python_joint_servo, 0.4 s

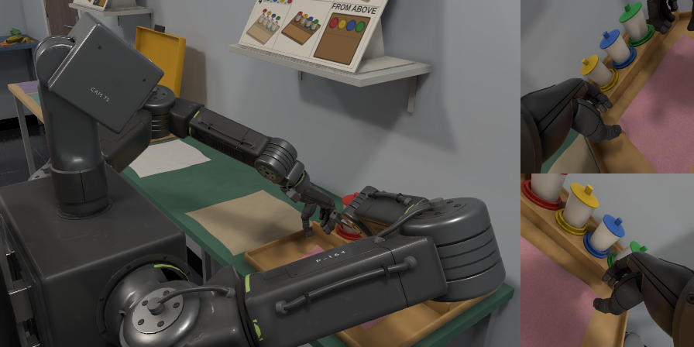R joints 111 31 -121 104 63 -57 85, 572 -97 70, 0 0 -100, 100 0 0, 31, tips 12 18 104, 18 61 105, 3 62 105, -10 62 103, -24 63 92. L joints 106 39 -112 106 66 -53 63, 561 99 82, -1 0 -100, -96 28 0, 31, tips 13 -18 104, 17 -61 105, 3 -61 105, -11 -61 103, -23 -63 92. Torso joints 608. Base. Camera -95 -598 645, 53 74 -41, 81 -58 0
right.servo_j([1.936, 0.535, -2.105, 1.810, 1.107, -1.003, 1.477])
right.gripper.move(0.031)
right.move_thumb(0.012, 0.018, 0.104)
right.move_index(0.018, 0.061, 0.105)
right.move_middle(0.003, 0.062, 0.105)
right.move_ring(-0.010, 0.062, 0.103)
right.move_little(-0.024, 0.063, 0.092)
left.servo_j([1.858, 0.673, -1.958, 1.856, 1.150, -0.932, 1.094])
left.gripper.move(0.031)
left.move_thumb(0.013, -0.018, 0.104)
left.move_index(0.017, -0.061, 0.105)
left.move_middle(0.003, -0.061, 0.105)
left.move_ring(-0.011, -0.061, 0.103)
left.move_little(-0.023, -0.063, 0.092)
torso.move(0.608)
base.move(0.000, 0.000, 0.000)

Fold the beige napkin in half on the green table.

right.servo_j([1.998, 0.561, -2.081, 1.862, 1.164, -1.046, 1.458])
right.move_middle(0.004, 0.062, 0.106)
right.move_little(-0.023, 0.063, 0.092)
left.servo_j([1.906, 0.631, -1.955, 1.880, 1.135, -1.085, 1.322])
left.move_thumb(0.013, -0.017, 0.104)
left.move_ring(-0.010, -0.061, 0.102)
left.move_little(-0.023, -0.063, 0.091)
